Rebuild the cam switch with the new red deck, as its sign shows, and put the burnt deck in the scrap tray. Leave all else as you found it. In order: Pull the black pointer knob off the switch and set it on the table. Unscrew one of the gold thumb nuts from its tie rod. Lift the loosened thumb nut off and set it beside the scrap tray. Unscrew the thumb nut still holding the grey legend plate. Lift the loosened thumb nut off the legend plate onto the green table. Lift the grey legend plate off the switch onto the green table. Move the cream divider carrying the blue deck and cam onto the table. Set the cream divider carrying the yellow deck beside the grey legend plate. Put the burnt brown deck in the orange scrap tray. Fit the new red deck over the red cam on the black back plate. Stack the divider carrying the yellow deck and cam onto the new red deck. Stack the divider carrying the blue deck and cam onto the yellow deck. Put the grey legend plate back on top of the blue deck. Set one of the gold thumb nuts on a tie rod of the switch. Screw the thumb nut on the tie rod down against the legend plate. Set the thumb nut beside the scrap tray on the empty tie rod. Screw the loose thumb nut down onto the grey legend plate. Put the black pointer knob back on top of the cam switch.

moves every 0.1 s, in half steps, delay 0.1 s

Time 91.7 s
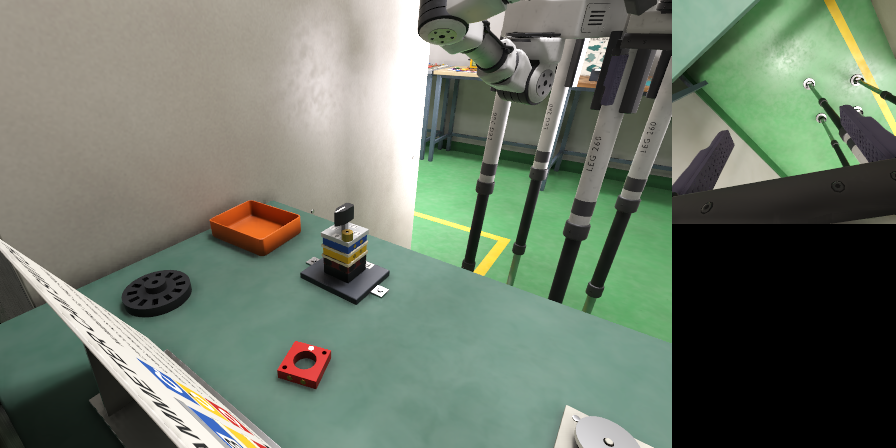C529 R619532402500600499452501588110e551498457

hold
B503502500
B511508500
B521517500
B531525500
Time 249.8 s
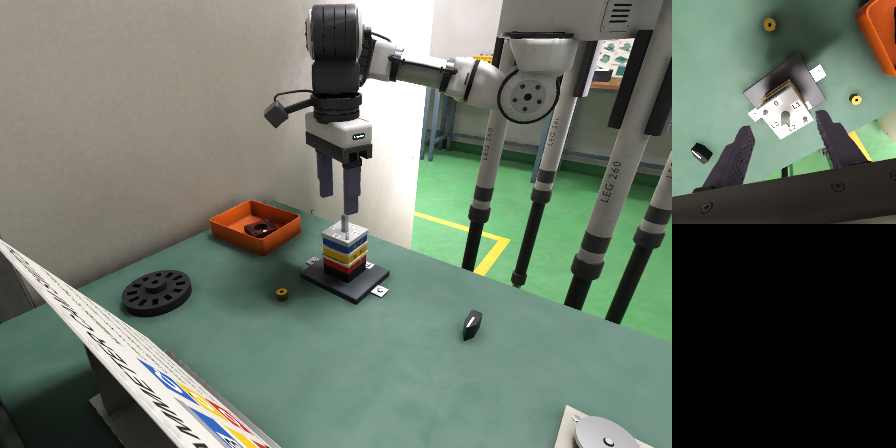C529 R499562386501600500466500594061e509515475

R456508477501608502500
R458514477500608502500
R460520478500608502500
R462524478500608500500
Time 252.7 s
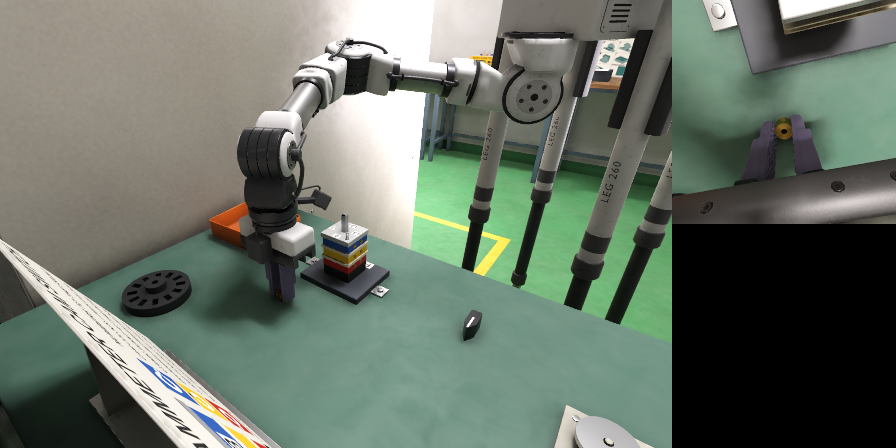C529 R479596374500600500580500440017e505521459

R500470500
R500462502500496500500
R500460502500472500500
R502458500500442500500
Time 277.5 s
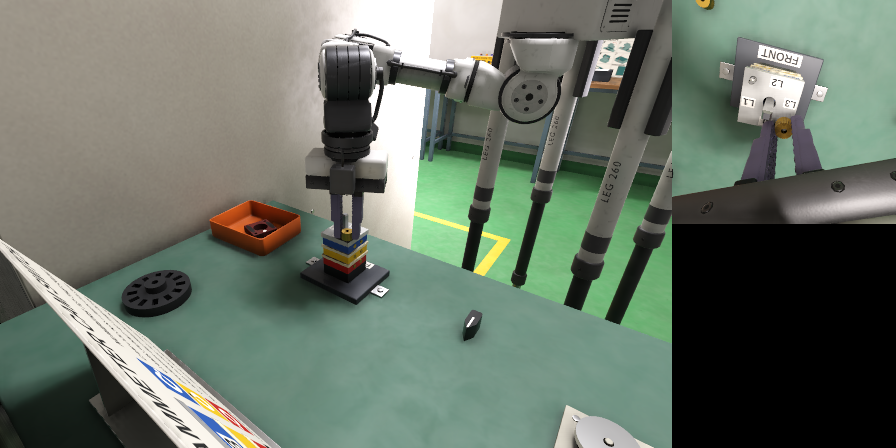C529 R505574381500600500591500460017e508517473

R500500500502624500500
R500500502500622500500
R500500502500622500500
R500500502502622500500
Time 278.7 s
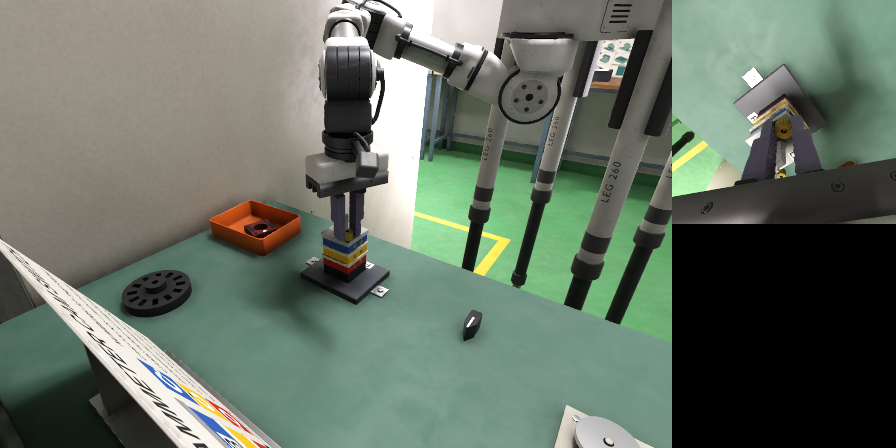C529 R505574382499600500412499453017e512502471

R500500500500500498510
hold
hold
R500500500500500500500
hold
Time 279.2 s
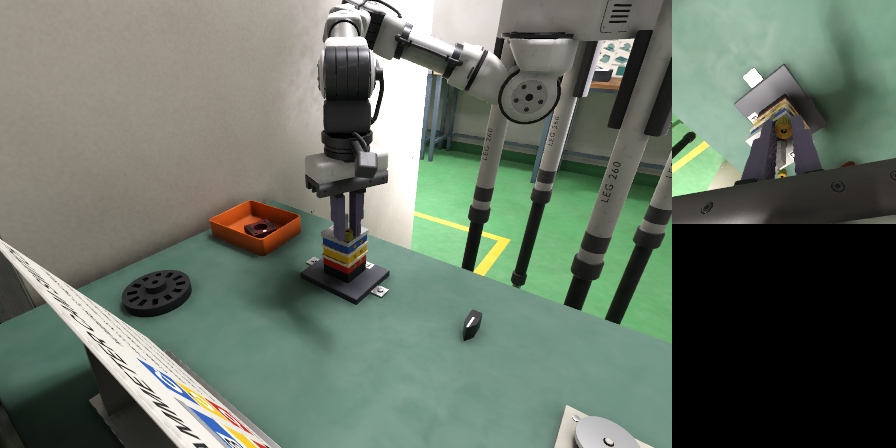C529 R505574382500600500412500453025e512502471

hold
R500496500500494500500
R500476500500470500500
R500456502500440500500
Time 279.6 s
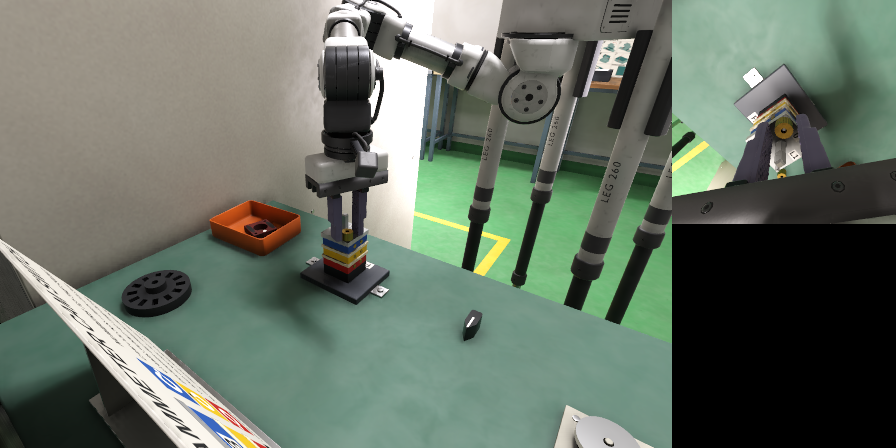C529 R505573382500600500414500450027e512502471

R500460502500410500500
R500478500500388500500
R499492498500380500500
R500498500500378500500e487540501
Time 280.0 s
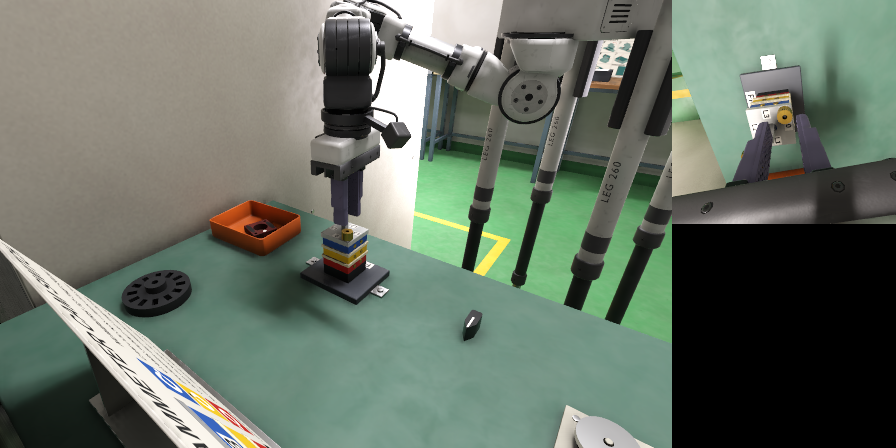C529 R505566382500600500466500406027e511505472

R500500500500378498500
R500502500500378500500
R500502500498378500500
R500500500498376500500
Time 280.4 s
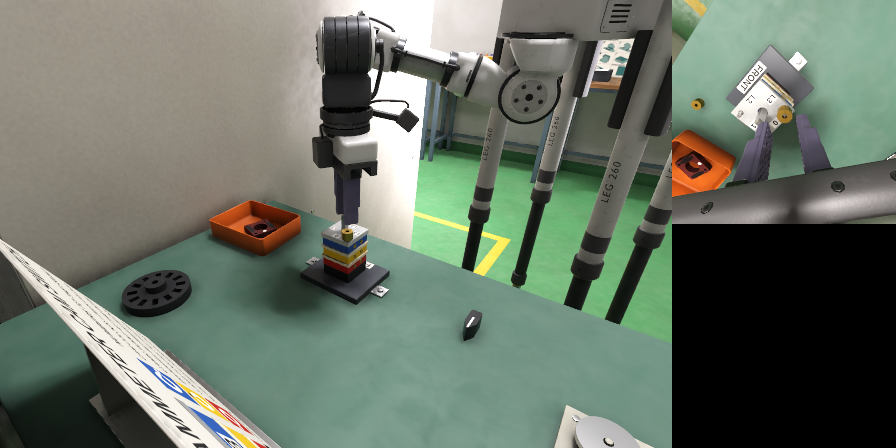C529 R505566382500600500552500415027e509513473

R500500500500378500500
R500500500500378500500
R500500500500378500500
R500500500500378500500
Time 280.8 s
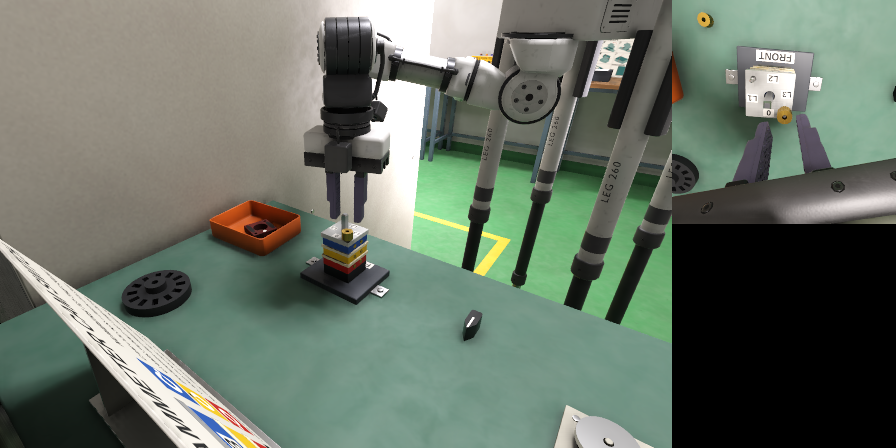C529 R505566382500600500599500488027e508518472

R500500500500378500500e495528497
R500500500500378500500
R500500500500378500500e499508498
R500500500500376500500e502488500
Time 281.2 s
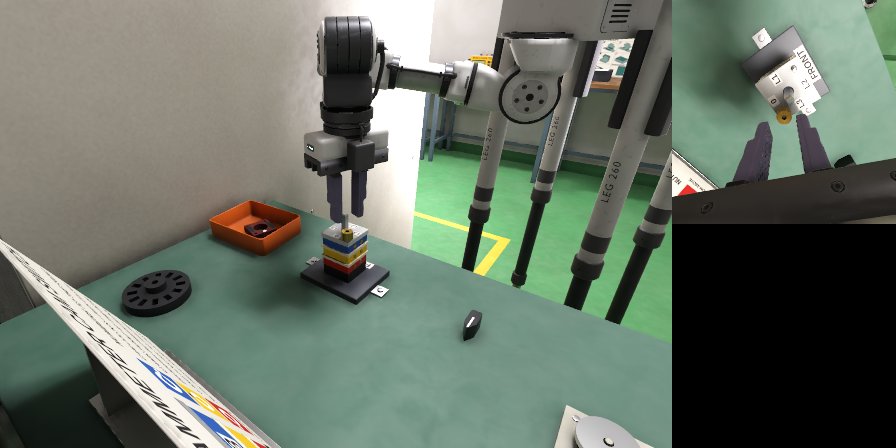C529 R505566382500600500579500562027e507522472

R500500500500376498500
R500500500500378498500
R500502498498378500500e498514500
R500502500498378500500e503486505
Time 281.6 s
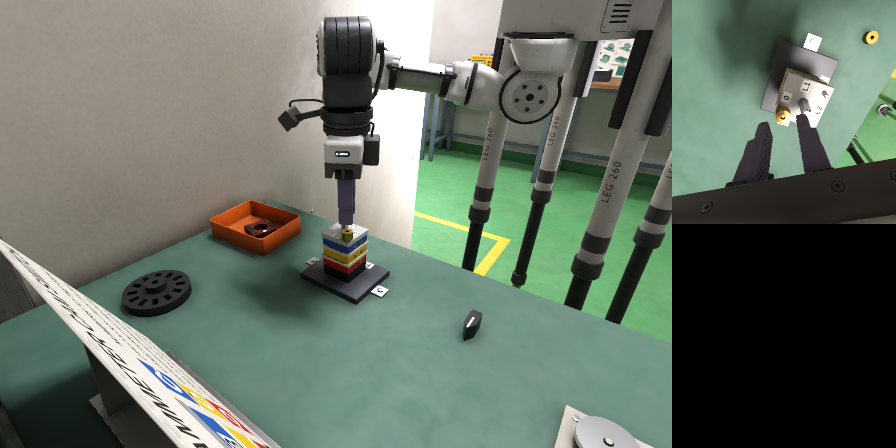C529 R505566382500600500489500599027e507523471

R500504500500378500500
R500512500500384500500
R500532500500408500500
R500546500500438500473
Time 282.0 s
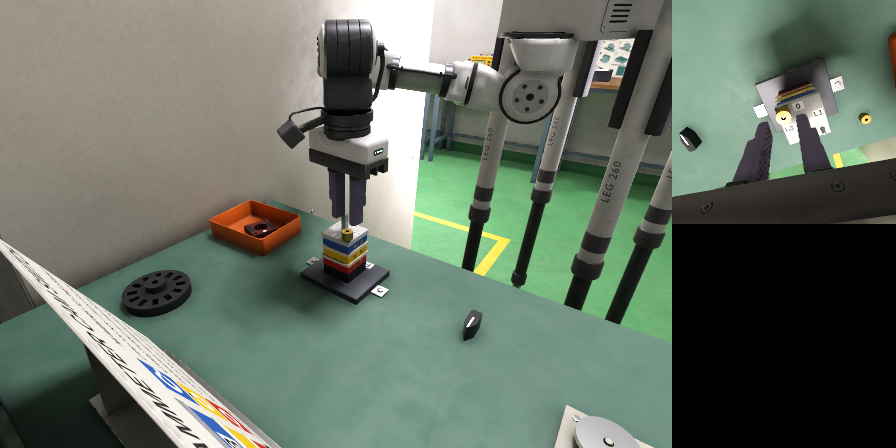C529 R505568382500600500418500557027e507524472

R500534500500468500500
hold
hold
hold
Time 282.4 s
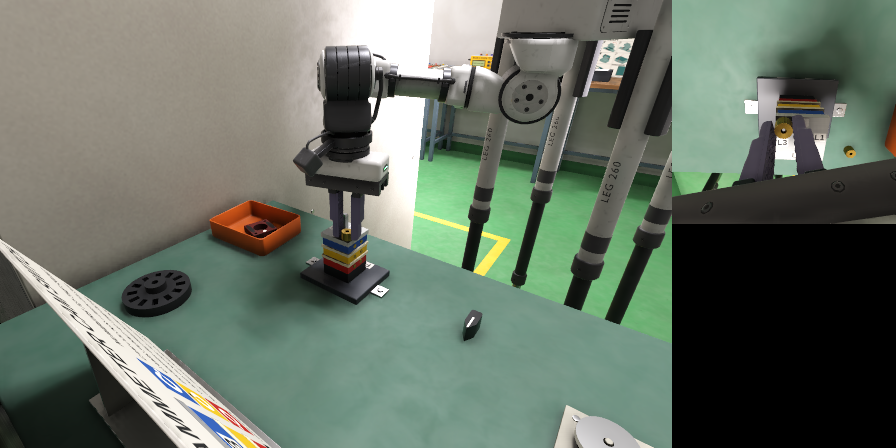C529 R505574382500600500408500539017e507527472

hold
R500500500500510500500
R500500500500550500500
R500500500500594500500
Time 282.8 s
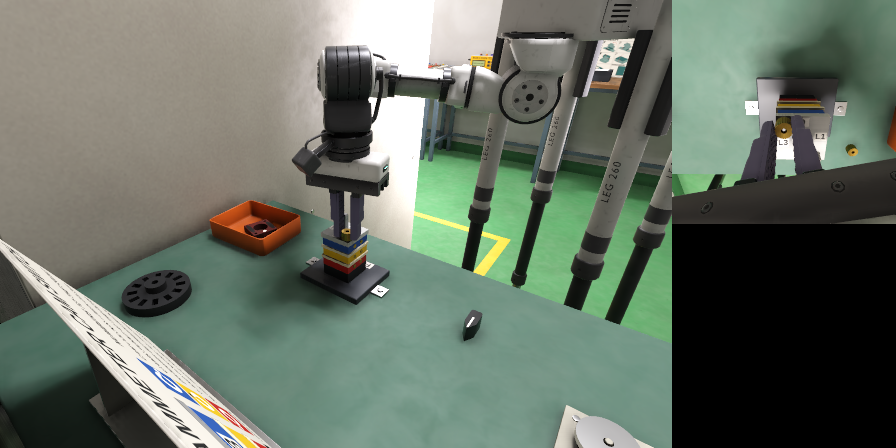C529 R505574382500600500415500552017e507527472

R500500500502618500500
R500500500502622500500
R500500502502622500500
R500502502502622500500
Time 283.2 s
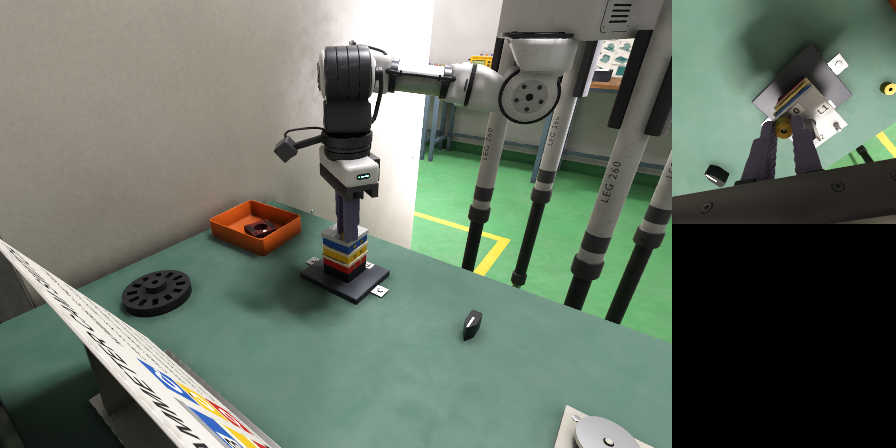C529 R505574382500600500486500599017e507523472

R500502502502622500500
R500502500502622500500
R500502500502622500500
R500500500502622500500
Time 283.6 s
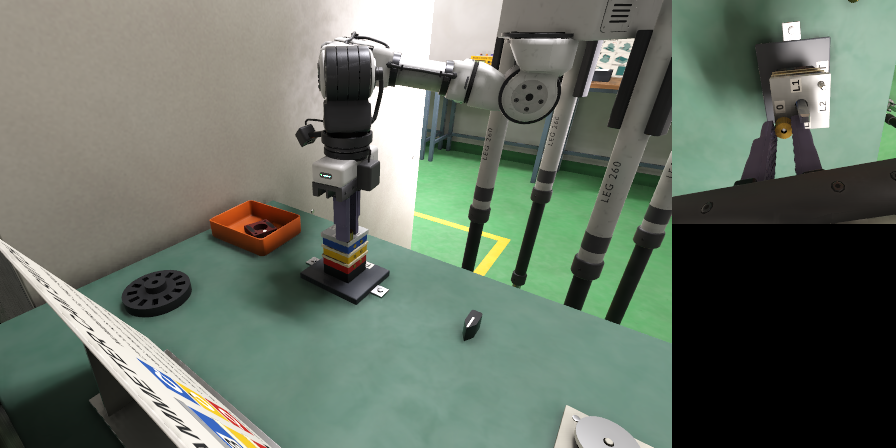C529 R505574382500600499568500573017e508519473

R500500502502624500500
R500500502502624500500
R500500502502622500500
R500500500502622500500e504480501
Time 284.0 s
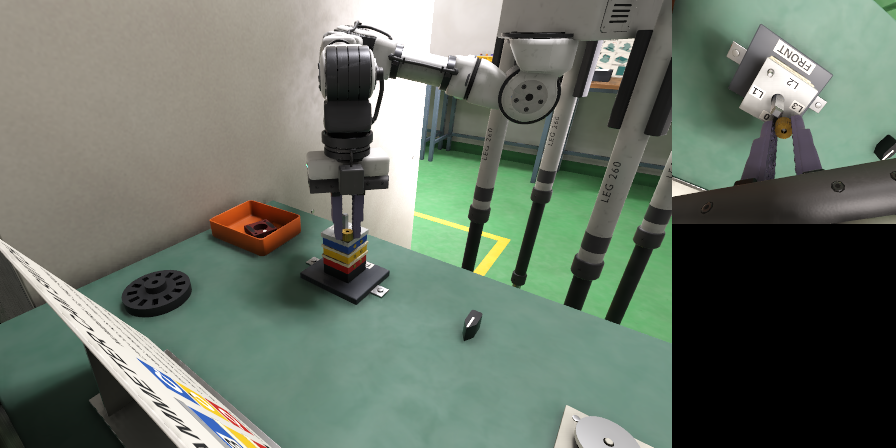C529 R505574382500600500600500492017e509513473

R500500500502622500500
R500500500502622500500
R500500502502622500500
R500500502500622500500
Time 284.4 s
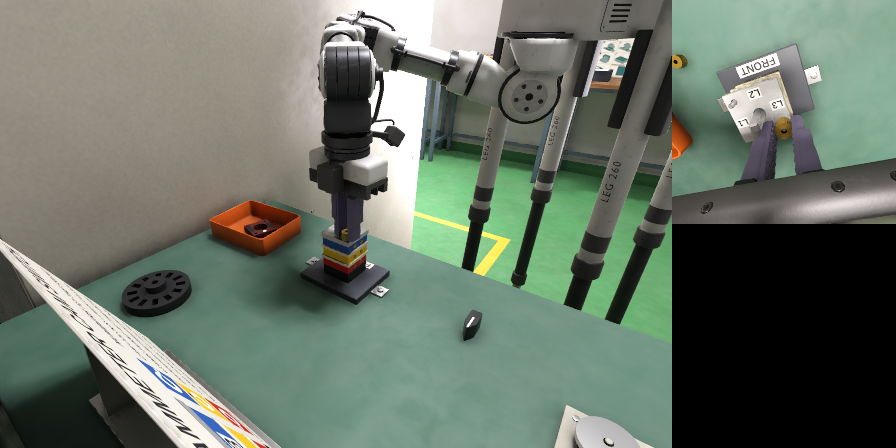C529 R505574382500600500565500424017e510510472

R500500502502622500500
R500500500502622500500e503488497
R500500500502622500500e498504500
R500500500502622500500
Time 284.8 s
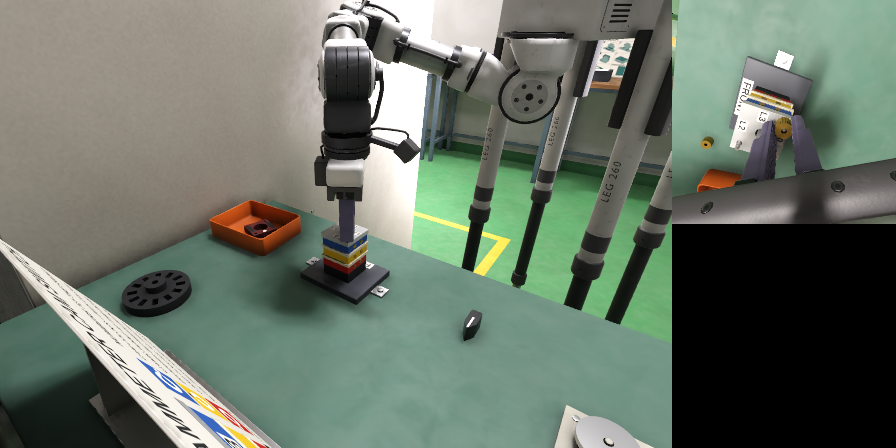C529 R505574382500600499470499405017e511505472

R500500502502624500500e500498498
R500500502502616500500e498506500
R500500502500572500500
R500500500500526500500
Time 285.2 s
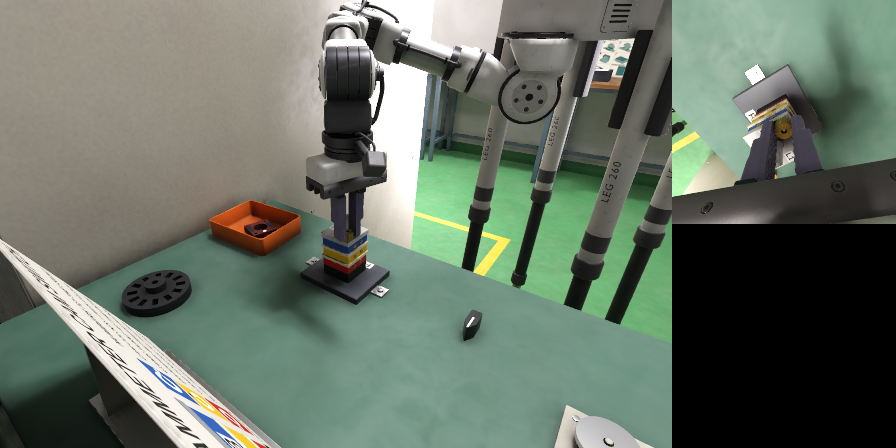C529 R505574382500600499413499451017e511505472

hold
hold
R500500500500500500510
hold
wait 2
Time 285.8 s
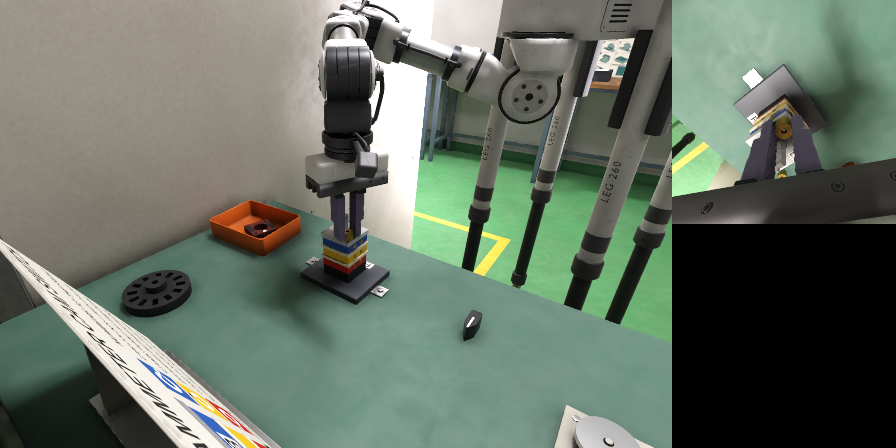C529 R505574382500600499412499453027e511505472

hold
hold
R500496500500496500500
R500476500500470500500
R500456502500438500500
